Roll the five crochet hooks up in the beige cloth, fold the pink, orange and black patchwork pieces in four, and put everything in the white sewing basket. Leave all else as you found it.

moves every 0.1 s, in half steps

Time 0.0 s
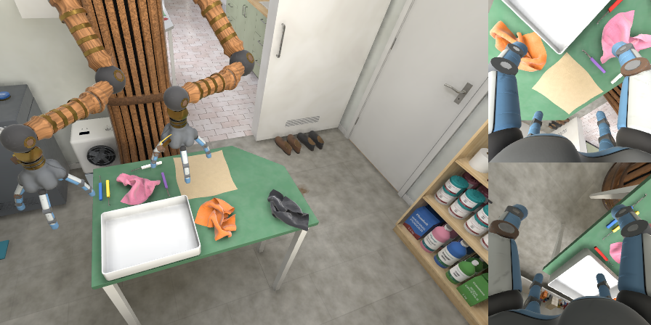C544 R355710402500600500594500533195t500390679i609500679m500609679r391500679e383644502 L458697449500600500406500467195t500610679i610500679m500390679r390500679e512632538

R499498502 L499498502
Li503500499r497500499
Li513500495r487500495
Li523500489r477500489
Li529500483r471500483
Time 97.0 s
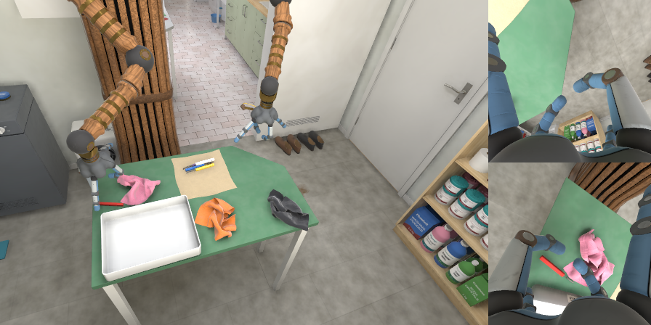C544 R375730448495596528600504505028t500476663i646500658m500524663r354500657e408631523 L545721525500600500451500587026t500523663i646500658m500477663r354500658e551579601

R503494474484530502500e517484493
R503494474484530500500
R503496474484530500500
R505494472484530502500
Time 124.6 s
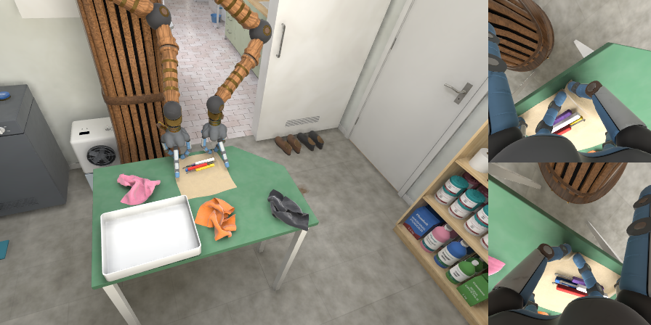C544 R441749505500600500599500516012t500491679i643500661m500523679r354500658e418608578 L486749522500600500587500549012t500508679i646500658m500477679r354500657e533618592

Rt500506500 Lt500496500
Rt500506501 Lt500495501
Rt500505499m500494498 Lt500495500m500504498r501500501
Rt500508494i499500500m500485493r503500503 Lt500493495i496500503m500513494r506500505
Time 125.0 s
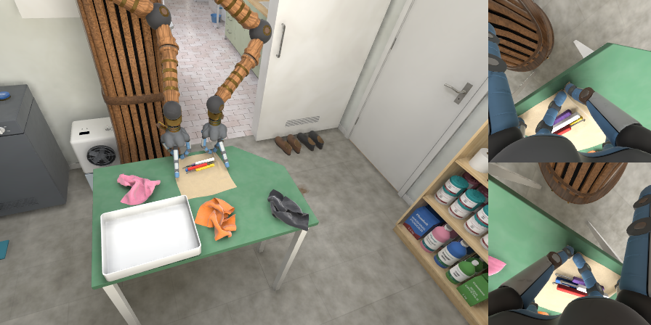C544 R440749505500600500599500516002t500500679i643500661m500521678r354500658e418608578 L486749522500600500587500549003t500500678i646500658m500478678r354500657e533618592

Rt500512489i496500504m500477488r508500506 Lt500489491i493500506m500521489r507500506
Rt500511491i493500506r509500508 Lt500490491i492500506m500521489r508500506
R498500501i493500505m500481489r508500506 L498500501i492500506r508500506
R498500501i493500505r508500506 Li492500506r508500506
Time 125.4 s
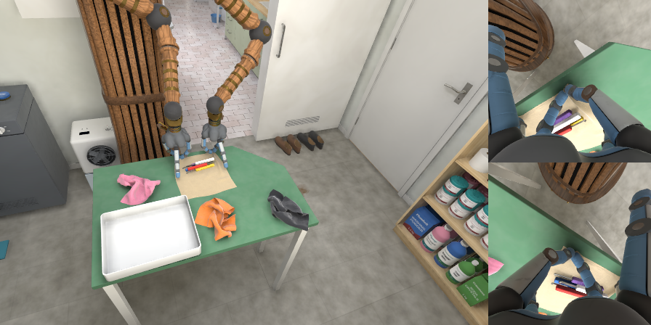C544 R441749505500600500599500516000t500501676i636500666m500517677r363500665e418608578 L486749522500600500587500549000t500500676i638500664m500482677r362500664e533618592

R498498501i493500505r508500506 L496498501i492500505r508500505
R501498502i493500504r508500505 L496498499i492500505r508500505
R502500501i495500503r508500505 L495498497i492500505r508500505
R502500501r505500503 L495500497i492500505r508500505
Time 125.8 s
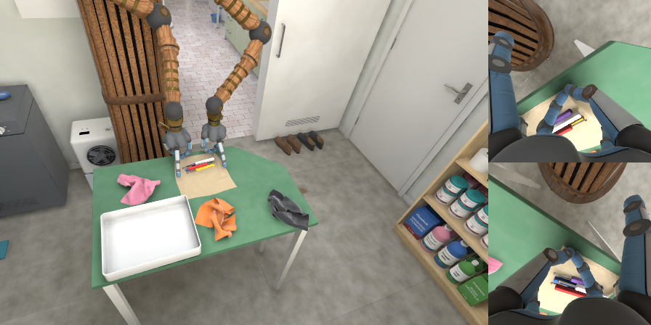C544 R442749505500600500599500516000t500501676i627500672m501516676r373500672e418608578 L485749522500600500587500549000t500501676i627500671m500482677r373500671e533619592

R502498501i495500503r506500503 L494500500i492500505r509500505
R503498503 L492498500i491500504r509500504
R503498503m499483490r504500502 L492498500i493500503r507500503
R502498501r504500502 L493498498i495500502r505500502
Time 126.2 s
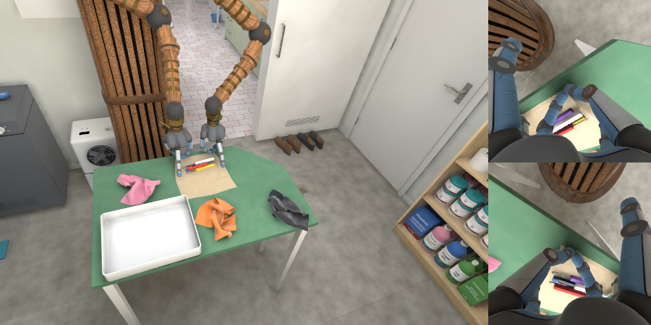C544 R443749506500600500599500516000t500501676i622500675m501516676r379500675e418608578 L484749521500600500587500549000t500501676i617500676m500482677r383500676e532619591

R502500501r504500502
R501500502 L496500499i498500501
Rr503500501
hold
Rr502500501
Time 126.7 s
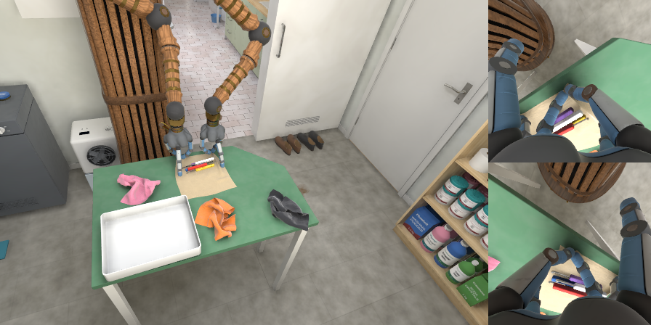C544 R443749506500600500599500516000t500501676i622500675m501516676r384500677e418608578 L484749521500600500587500549000t500501676i616500677m500482677r384500677e532620591

hold
R498498501
R498496501r501500500 L496496501
R498494501 L498494501
R498490501 L498490501
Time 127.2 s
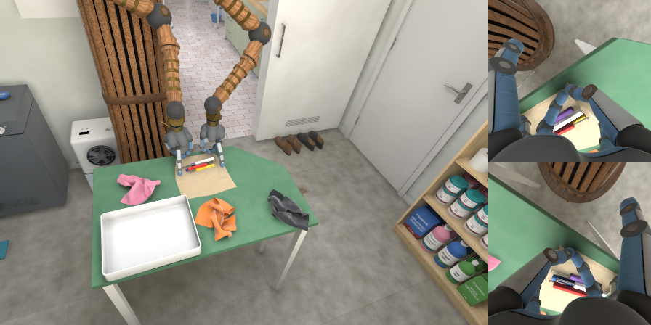C544 R443748506500600500599500516000t500501676i622500675m501516676r385500677e418607578 L484749521500600500587500549000t500501676i616500677m500482677r384500677e532619591

R498486499 L498486501
R499484498 L499482498
R499482496 L499482498
R498482499 L499482498
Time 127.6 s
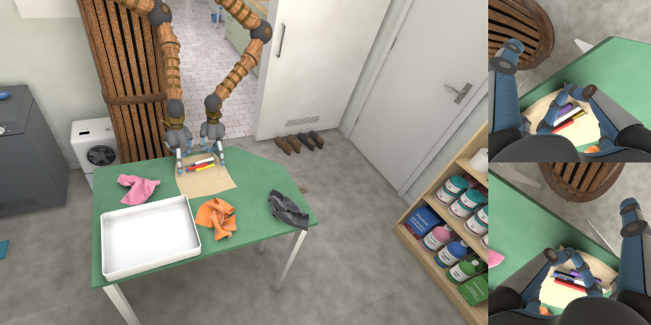C544 R444746505500600500599500516000t500501676i622500675m501516676r385500677e419606579 L484745520500600500587500549000t500501676i616500677m500482677r384500677e533618591

R498484499 L499484498
R498488501 L498488499
R498492501 L496492501
hold
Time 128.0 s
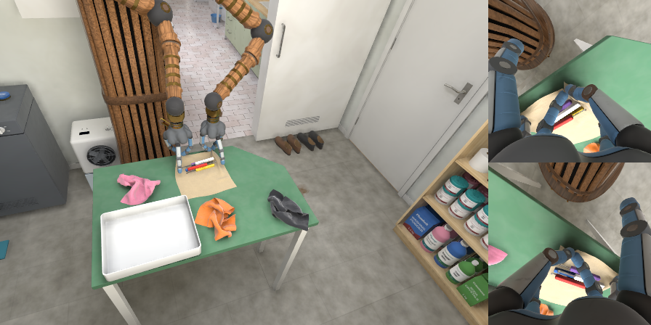C544 R444743505500600500599500516000t500501676i622500675m501516676r385500677e419604580 L484743520500600500587500549000t500501676i616500677m500482677r384500677e534617591

L498498501
hold
hold
R497498497 L498496499
R498496494 L499494498502500501500
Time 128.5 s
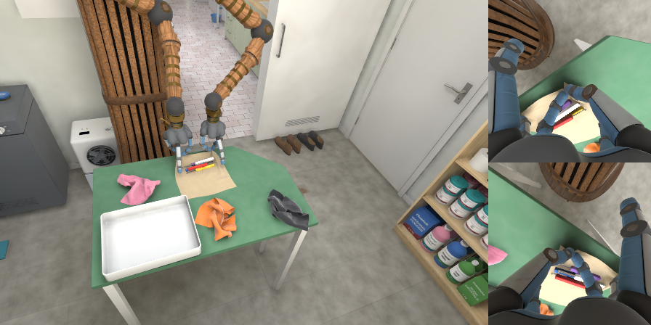C544 R444743504500600500599500516000t500501676i622500675m501516676r385500677e419604579 L484743520500600500587500549000t500501676i616500677m500482677r384500677e534617591

R499492490502500501500e513494480 L502492493504500501500
R498490484505500503500 L507490488504500501500
R499490482507500502500 L507490488505500503500
R499490482507500502500 L509488487507500502500
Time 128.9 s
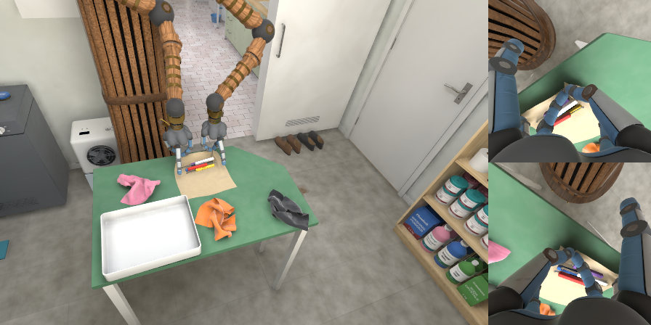C544 R444741501498600504599501516000t500501676i622500675m501516676r385500677e422603575 L486741518499600503587500549000t500501676i616500677m500482677r384500677e536615588

R501488481507498502500 L508488485507500502500
R501490481507498502500 L507490486507502502500
R503492481506498500500 L506490484507502502500
R503492479506498500500 L504490482507502502500
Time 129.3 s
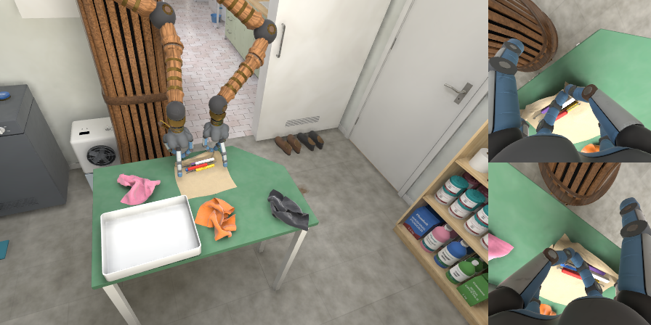C544 R445739497497600509598502518000t500501676i622500675m501515676r385500677e425603569 L488739514497600509588499548000t500501676i616500677m500482677r384500677e537614582

R503492481509498502500 L504492482507502502500
R505492480509498502500t500497504i524500483m499501503r469500480 L504494482507502502500e500502475
R505492480507498502500t500496504 L505494482507502502500
R505494480507498502500t500494502m499499502 L506494484507502502500
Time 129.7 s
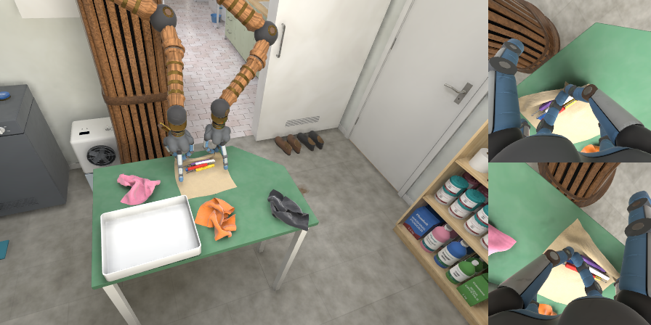C544 R446738492495599514598503519000t500499679i638500664m501517679r363500665e427604561 L489738510495599514588498547000t500501676i616500677m500482677r384500677e538614576

R505498480507498502500m499496501 L505496482507502502500
R503500481507498502500m500495500e510502452 L503500481507502502500
R503500487506500500500m500495500e509500462 L503500487506500500500
Rm500494499
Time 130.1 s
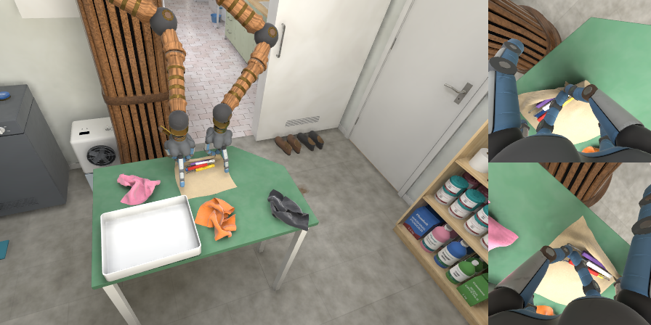C544 R448738489493598520598503521000t500494679i646500658m500513679r354500657e429604553 L491738507493598520589497546000t500501676i616500677m500482677r384500677e537614570

Rm500494499 L498498501500500500500
Rt500503498m500495497
Rt500504498i497500503m500494497r506500505
Ri495500505r508500506
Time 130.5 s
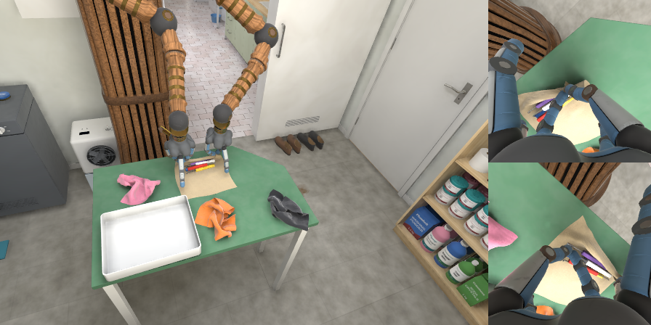C544 R448738489493598520598503520000t500494679i645500658m500510679r355500658e429604553 L491738507493598520589497546000t500501676i616500677m500482677r384500677e538614570

Ri494500505r508500506
R497500503t500501499i496500503m500497498r503500503
R496500507498502499500t500491500i502500498m500506499r497500498
R492500517493504498500t500480500i505500496m500516499r494500495
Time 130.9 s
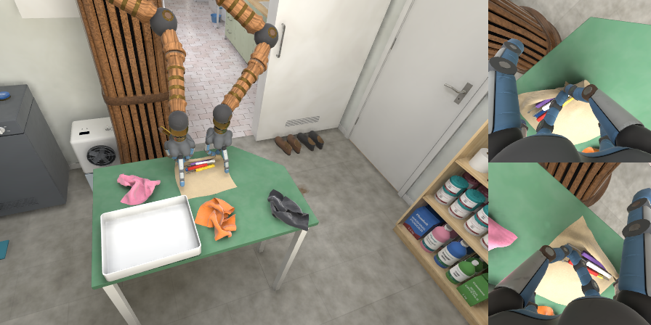C544 R448738489493598519598503520000t500493679i636500666m500511679r360500663e428604554 L491738506493598520589497546000t500501676i616500677m500482677r384500677e537614570

R489500528489506497500t500478501m500520500r494500495
R489502534487510497500t500483500i505500496m500516501r495500496
R487504537486510495500t500492500i505500496
R487504535486510495500i504500496
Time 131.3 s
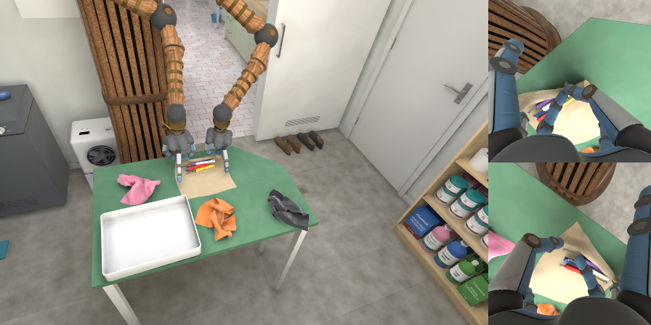C544 R446739495497599511599501513039t500470679i643500661m500529679r354500657e426603566 L491738507493598520589497546000t500501676i616500677m500482677r384500677e537614570

R487504535485510498500e485492554
R489506530487508497500i504500497
R490510525491506496500i505500496
R492516517493504498500i504500496
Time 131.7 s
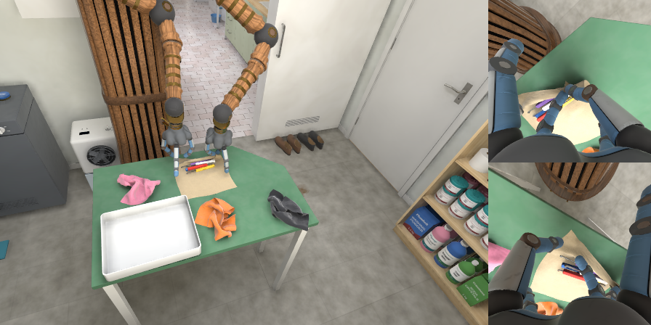C544 R444740501500600502600500507041t500470679i644500660m500530679r354500657e422602576 L491738507493598520589497546000t500501676i616500677m500482677r384500677e537614570

R495522512i501500499
R498522507
R499522504i503500497
R497520503i503500497
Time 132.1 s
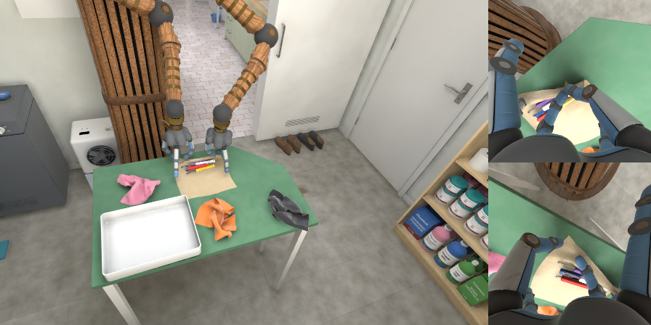C544 R444746503500600500600500506041t500470679i644500659m500530679r354500657e420605577 L491738506493598520589497546000t500501676i616500677m500482677r384500677e537614570

R497514503
R498508501
R498508501
R498506501
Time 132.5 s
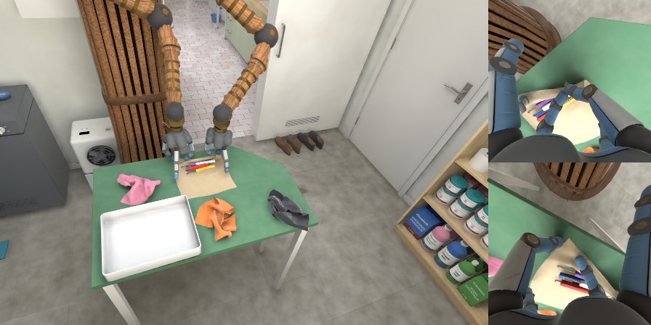C544 R443749503500600500600500506041t500470679i644500660m500530679r354500657e420607576 L491738507493598520589497546000t500501676i616500677m500482677r384500677e537614570

R496504501
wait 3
Rt500503500i502500498m500498500
R499502502t500505500m500496500
Rt500505500
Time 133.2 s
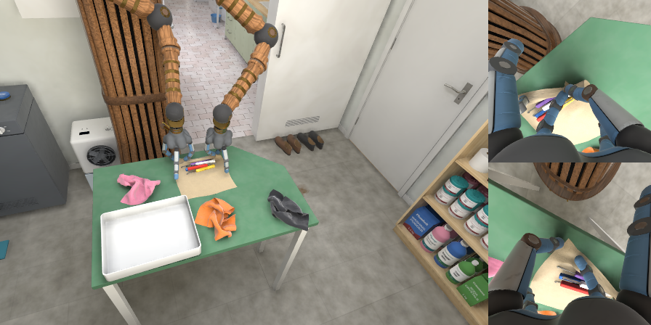C544 R443749503500600500600500506038t500471679i643500660m500529678r354500657e420607576 L491738507493598520589497546000t500501676i616500677m500482677r384500677e537614570

Rt500505500m500496500
Rt500505500m500496500
Rt500505500m500496500
Rt500505500m500496500
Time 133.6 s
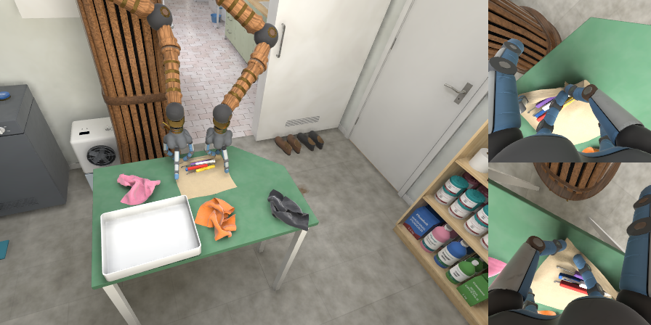C544 R444749503500600500600500506025t500479679i643500661m500524678r354500657e420607576 L491738507493598520589497546000t500501676i616500677m500482677r384500677e537614570

Rt500505500m500496500
Rt500505500m500496500
Rt500505500m500496500
Rt500505500m500495500
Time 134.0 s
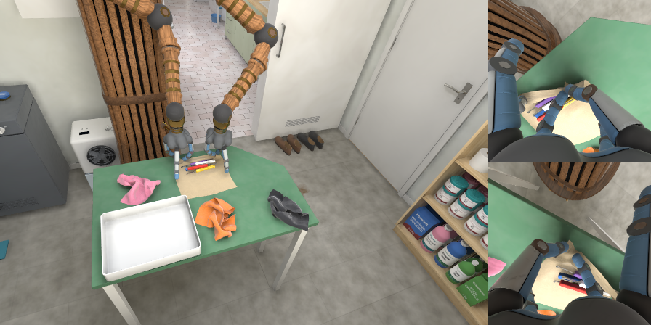C544 R444749503501600500600499506016t500485679i643500661m500521679r354500657e420607576 L490738507493598520589497546000t500501676i616500677m500482677r384500677e537614570

Rt500505500m500501500
Rt500505500
Rt500505500
Rt500505500
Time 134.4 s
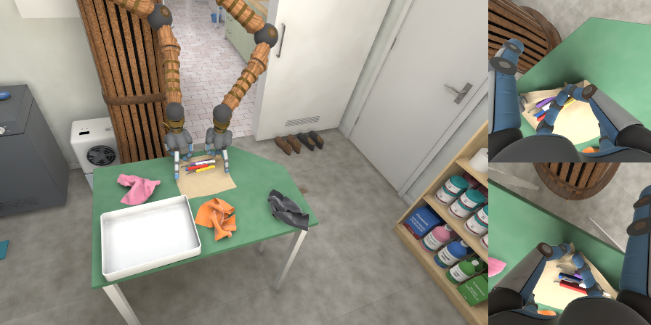C544 R444749503500600500600500506011t500491679i643500661m500521679r354500657e420607576 L490738507493598520589497546000t500501676i616500677m500482677r384500677e537614570

Rt500505500
Rt500506501
Rt500506500m500496499
Rt500508494i500500499m500487494r503500503
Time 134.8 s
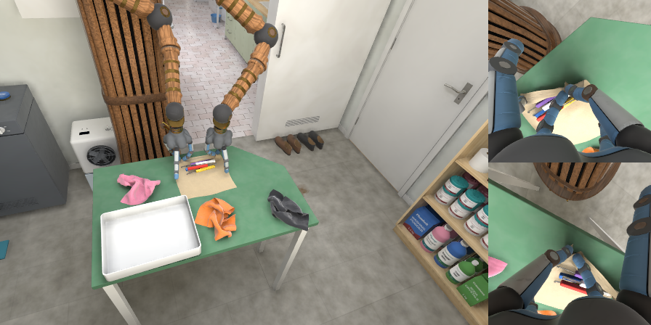C544 R444749503500600500600500506006t500497680i643500661m500522679r354500657e420607576 L491738507493598520589497546000t500501676i616500677m500482677r384500677e537614570

Rt500512490i496500503m500478489r507500506
Rt500513489i493500506m500477487r509500508
R496502501t500513491i494500505r508500507
R498500501i495500503r508500506
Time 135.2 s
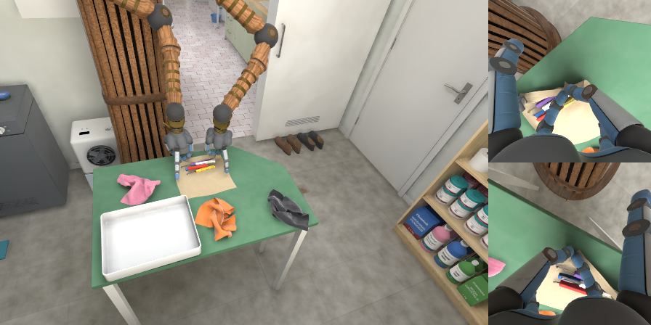C544 R444749503500600500600500506000t500498677i635500667m500518677r360500663e420607576 L491738506493598520589497546000t500501676i616500677m500482677r384500677e537614570

R500500500i495500503m500480489r508500506
R500500500i497500502r506500504
R500500500r506500504
R502500501r503500502
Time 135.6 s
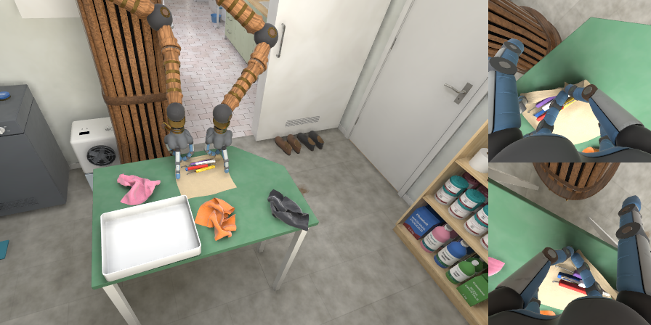C544 R445749503500600500600500506000t500498677i626500673m500518677r370500670e420607575 L491738507493598520589497546000t500501676i616500677m500482677r384500677e537614570

R502500501i503500498r504500502
R502500501
R501500502
R503500503r504500502
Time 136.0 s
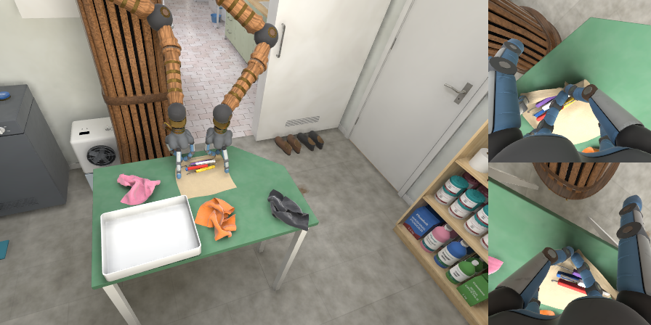C544 R446749503500600500600500506000t500498677i626500673m500518677r374500673e420607575 L491738507493598520589497546000t500501676i616500677m500482677r384500677e537614570

Rr505500503e506496492
R502500501r505500503
R502500501r504500502
Rr502500500
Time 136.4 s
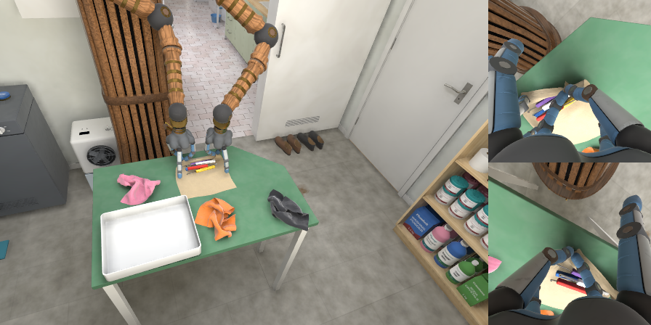C544 R447749503500600500600500506000t500498677i626500673m500518677r379500675e421607574 L491738507493598520589497546000t500501676i616500677m500482677r384500677e537614570

Rr501500500
Rr502500501
Rr504500501
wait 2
R498498501
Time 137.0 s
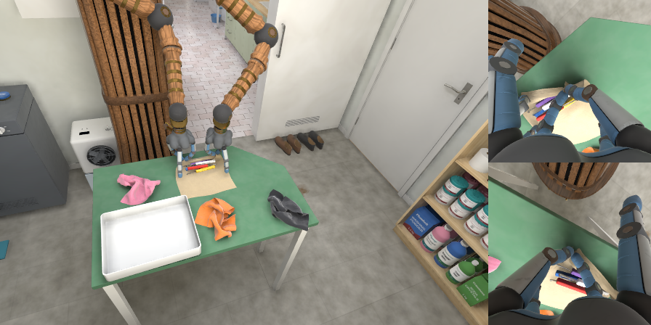C544 R447749503500600500600500506000t500498677i626500673m500518677r385500677e421607574 L491738507493598520589497546000t500501676i616500677m500482677r384500677e537614570

R498494501
R498490501
R498484499
R498482499
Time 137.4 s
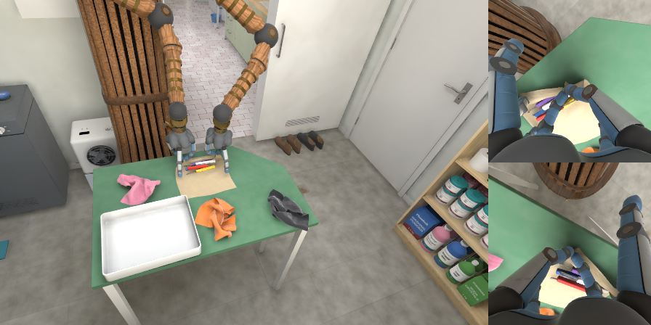C544 R447747503500600500600500506000t500498677i626500673m500518677r385500677e421606575 L491738507493598520589497546000t500501676i616500677m500482677r384500677e537614570

R498482499
R497482495502498501500
R498484492504496501500
R497486488507496502500
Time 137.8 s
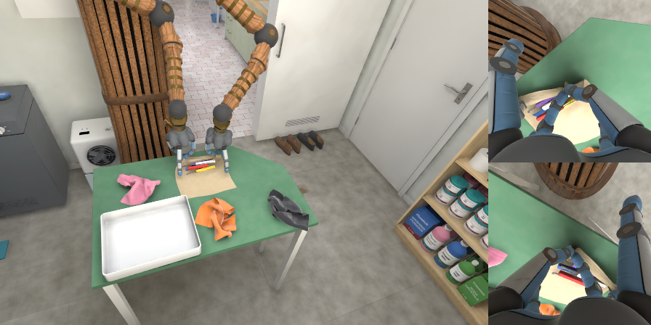C544 R447744502500600502600500508000t500498677i626500673m500518677r385500677e422604575 L491738507493598520589497546000t500501676i616500677m500482677r384500677e537614570

R498488486507496502500
R500488484507494502500
R500488485507494502500
R500490485507494502500
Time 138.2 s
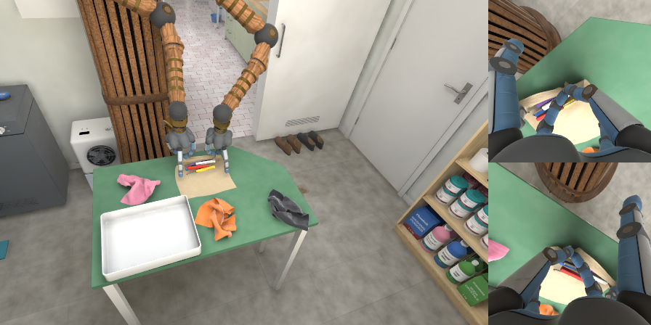C544 R447741499497600507599502512000t500498677i626500673m500518677r385500677e424604570 L491738506493598520589497546000t500501676i616500677m500482677r384500677e537614570

R502490483506494500500
R502492483509496502500
R502496483509496502500e513498457
R502496483509496502500
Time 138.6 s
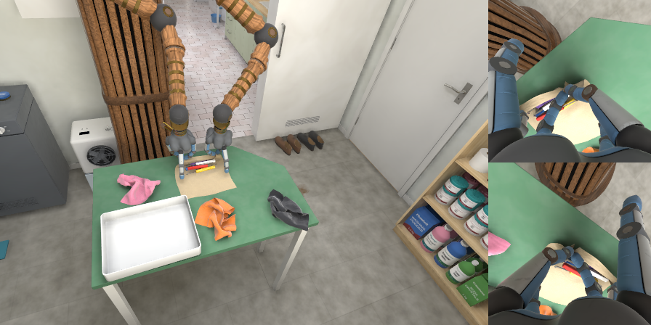C544 R448740495496599513599502516000t500498677i626500673m500518677r385500677e427603563 L491738507493598520589497546000t500501676i616500677m500482677r384500677e537614570

R502494483509496502500
R502494483507494502500
R500496485506496500500
R499498490504498501500
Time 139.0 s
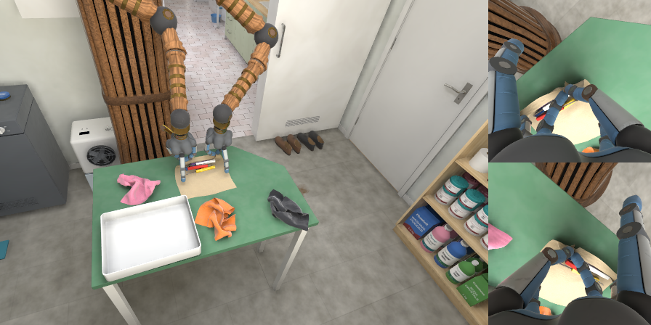C544 R449739491494598518598503519000t500498677i626500673m500518677r385500677e428604556 L491738506493598520589497546000t500501676i616500677m500482677r384500677e537614570

R498498492502498501500
R499496498502498499500
hold
hold
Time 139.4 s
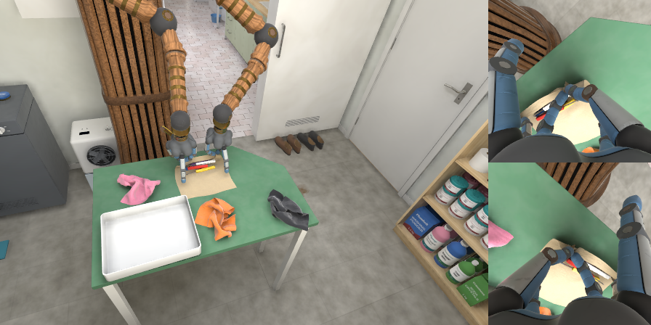C544 R449739490493598520598503520000t500498677i626500673m500518677r385500677e428604554 L491738507493598520589497546000t500501676i616500677m500482677r384500677e537614570

hold
hold
hold
R498500499 L498498499
R499500496 L499498496
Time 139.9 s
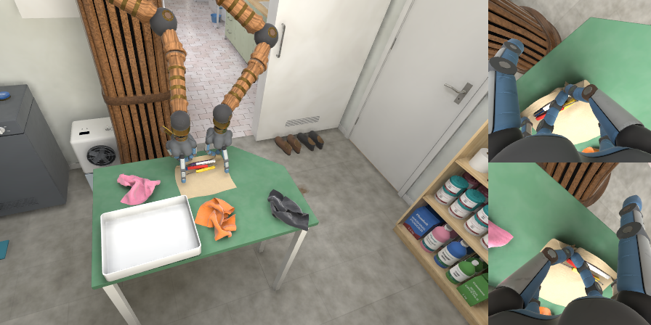C544 R449739490493598520598503520000t500498677i626500673m500518677r385500677e428604553 L491738506493598520589497546000t500501676i616500677m500482677r384500677e537614570

R500500492 L502500493
R499498490 L504502491
R501500487502500499500 L503502487502500499500
R501500487 L505500486
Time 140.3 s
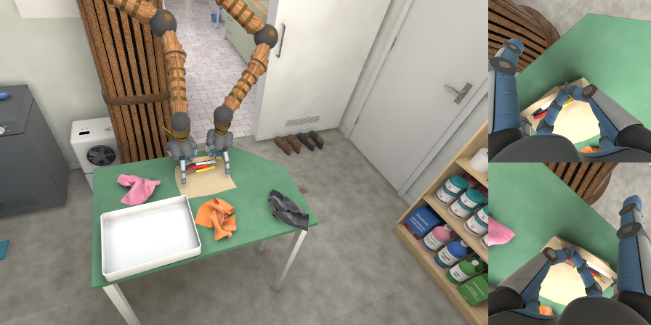C544 R450739488493598520598503520000t500498677i626500673m500518677r385500677e428605551 L492738505493598520589497546000t500501676i616500677m500482677r384500677e537614568

R501500487 L505500486
R501498487 L505502486500500500500
R501500487501500502500 L505502486
R501502487502500501500 L503502487501500502500
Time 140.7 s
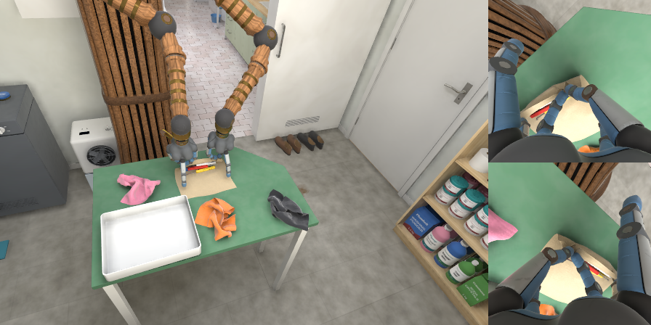C544 R451739485492597521598503520000t500498677i626500673m500518677r385500677e428606547 L493739501493598521589496546000t500501676i616500677m500482677r384500677e536615565

R501504489 L503504487
R501506487 L503506487
R501506487 L503506487502500499500
R501504489 L503506487
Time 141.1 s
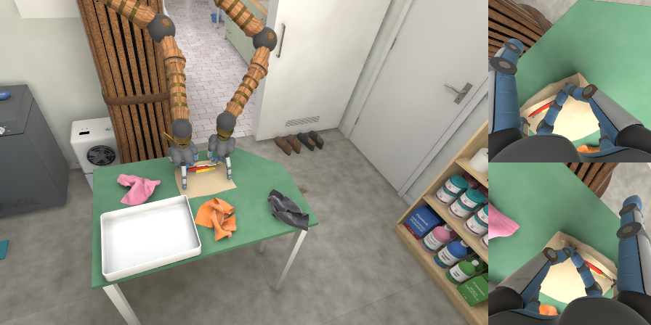C544 R451741482492597522598503520000t500498677i626500673m500518677r385500677e428607543 L494741498492597522589497546000t500501676i616500677m500482677r384500677e535616562

R503504489502500499500 L501504487
R501504489e500502471 L502504491
R500502494 L502504493
R501500496 L501502496
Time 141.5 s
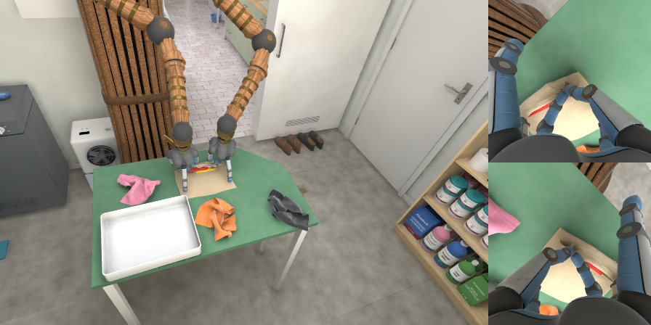C544 R452742480492597523598503521000t500498677i626500673m500518677r385500677e428608539 L495742495492597523589497546000t500501676i616500677m500482677r384500677e534616560

L499500498
hold
hold
hold
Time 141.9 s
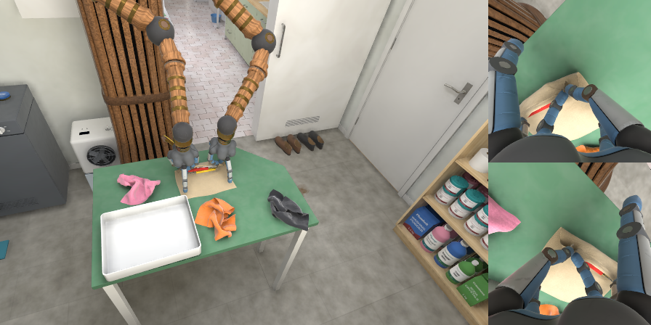C544 R452742479492597523598503520000t500498677i626500673m500518677r385500677e428608539 L495742495492597522589497546000t500501676i616500677m500482677r384500677e534616559

L498498499
R498500499 L499498496
R500498494499496498500 L500498494500502500500
R501498489498494499500 L502498491498502499500
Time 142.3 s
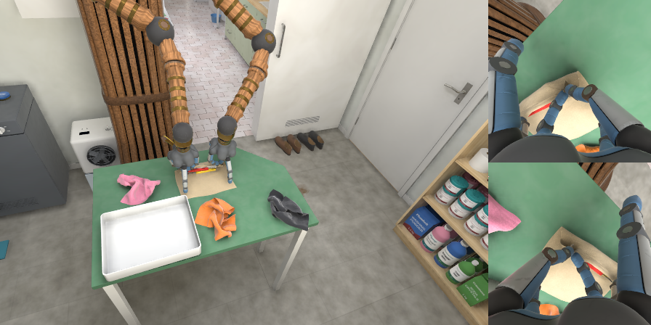C544 R453742479492597523598503521000t500498677i626500673m500518677r385500677e428608538 L496742494492597522589497546000t500501676i616500677m500482677r384500677e534616559

R501498489498494499500 L503498489498502499500
R499498490498494499500 L503498489498502499500
R499498490497496497500 L503498489498502499500
R501498489497496497500 L501498489498502501500
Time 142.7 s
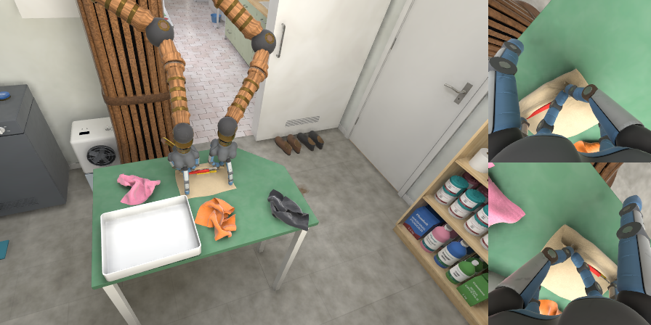C544 R454742476493598521597502525000t500498677i626500673m500518677r385500677e428608538 L497742491493598521590497544000t500501676i616500677m500482677r384500677e534616557

R501500489498494499500 L501498489496502499500
R501500489498494499500 L503500489496502499500
R499502490495494497500 L503504489496502499500
R500506492495496495500 L501506489493502498500
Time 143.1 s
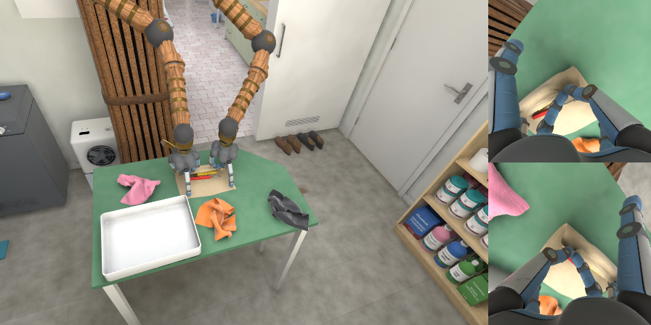C544 R454742473493598519596501529000t500498677i626500673m500518677r385500677e427609537 L498742489493598519590498543000t500501676i616500677m500482677r384500677e534616557

R500508492495496495500 L500506492493502498500
R500506494493496496500 L500504494493502498500
R501506496491496496500 L500506494493502496500
R501508496491496496500 L500510494491500496500
